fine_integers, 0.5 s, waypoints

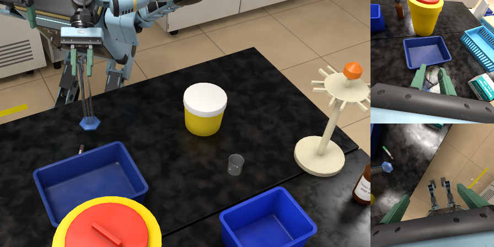R 431 24 348, 0 0 -100, 0 -100 0, 110. L 525 276 292, 72 24 -65, 32 -95 0, 30. Camera 1399 789 1101, -68 -16 -71, -28 96 5
43100,2440,34825,-31414,11,-12,11000,52499,27558,29198,-27008,-4474,-12504,2978

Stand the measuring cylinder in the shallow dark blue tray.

43081,2470,34824,-31417,6,-13,11000,62097,30358,33198,-27720,-2571,-12990,2435
